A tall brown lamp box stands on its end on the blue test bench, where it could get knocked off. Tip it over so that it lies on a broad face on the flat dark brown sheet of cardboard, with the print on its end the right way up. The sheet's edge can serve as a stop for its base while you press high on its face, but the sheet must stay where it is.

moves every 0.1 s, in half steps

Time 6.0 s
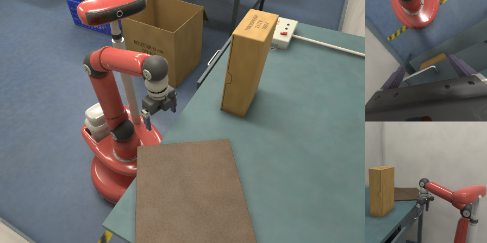C550 R478676398500600500570500571110e415649448

R499500498
R497494500
R497482500e500482500
R499466498e498464501
R499454498e500456500
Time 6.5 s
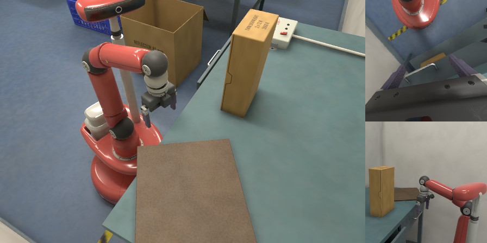C550 R478670398500600500571500571110e415646448

R498446501e503458498
R498450501e503458498
R499458498e500460500
R499462498e500460500
R499460498e500460500
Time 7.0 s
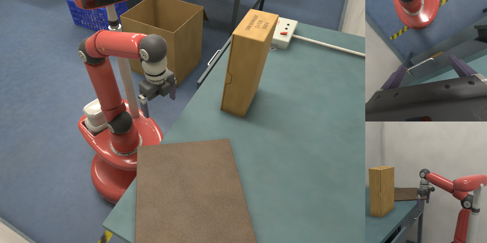C550 R478658398500600500571500571110e415634448

R499464498e498460501
R499478498e495466504
hold
hold
hold
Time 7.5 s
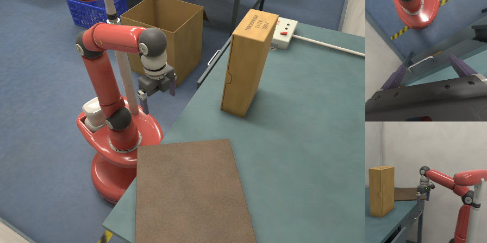C550 R479654398500600500571500571110e415628448

R497498500
hold
R502498499500498497500
R508494497501494492500
R514492495502490486500
R524490492504484479500
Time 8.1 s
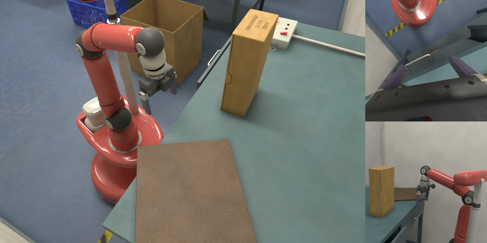C550 R481653398507600502566494575110e415628448

R533486490504478475500
R536484491504476472500
R534484492504478472500
R534486492504478472500
R534486492504478472500
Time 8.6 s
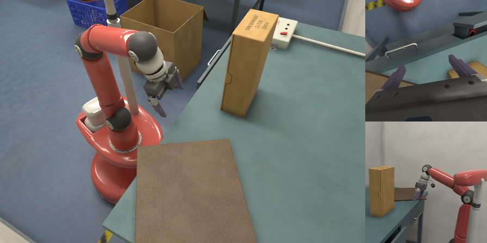C550 R491649396531594510545476586110e415628446

R534484492506478471500
R534484492506478471500
R534484492504478472500
R532482493504478472500
R532482493504478472500
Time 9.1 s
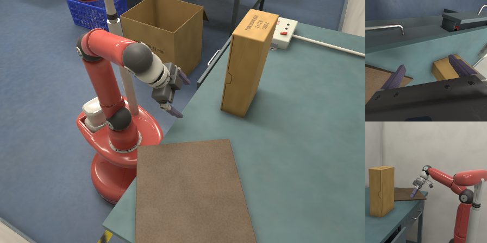C550 R501645394552583523517464592110e417627443

R532484493504476472500
R530482493506476471500
R530482493506478471500
R531482494504478472500
R531482494504478472500
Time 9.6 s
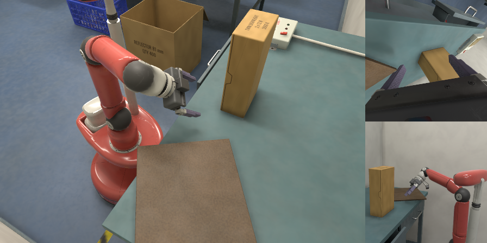C550 R510640392565566539487460591110e422627438

R528482494504478472500
R528482494504478472500
R528480494506478471500
R528480494506478471500
R528482494504478472500
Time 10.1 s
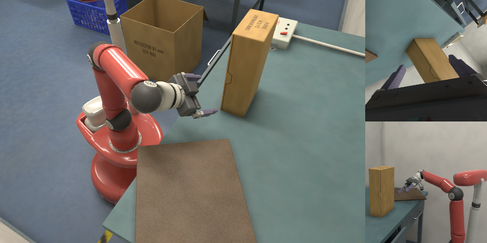C550 R518636390570545555458464583110e430628430

R526482495504478472500
R526480495506478471500
R525480496506478471500
R525480494504478472500
R525480494504478472500
